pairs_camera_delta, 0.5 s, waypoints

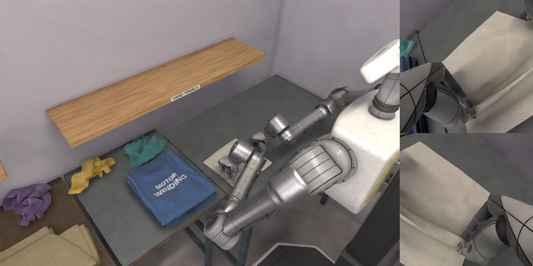R 293 108 1536, 16 84 52, -65 -30 69, 0, tips 17 40 133, 18 59 134, 7 48 68, -11 46 60. L 146 201 1434, 14 85 51, 57 35 -74, 0, tips 17 -41 134, 18 -58 135, 7 -49 68, -11 -47 60. Base. Camera 1139, 0 -74 -67

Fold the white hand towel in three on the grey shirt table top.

R: position x=-1 y=+0 z=+3 rotation rx=+3.3 ry=-1.8 rz=+2.0 grip=+1 thumb thumb_x=-1 thumb_y=-4 thumb_z=+1 index index_x=-1 index_y=+6 index_z=+1 middle middle_x=+0 middle_y=-1 middle_z=+9 ring ring_x=+0 ring_y=-2 ring_z=+7 | L: position x=-2 y=+0 z=+2 rotation rx=+3.9 ry=-1.6 rz=+1.8 thumb thumb_x=+0 thumb_y=+3 thumb_z=-1 index index_x=-1 index_y=-5 index_z=+0 middle middle_x=+0 middle_y=+3 middle_z=+9 ring ring_x=+0 ring_y=+2 ring_z=+7
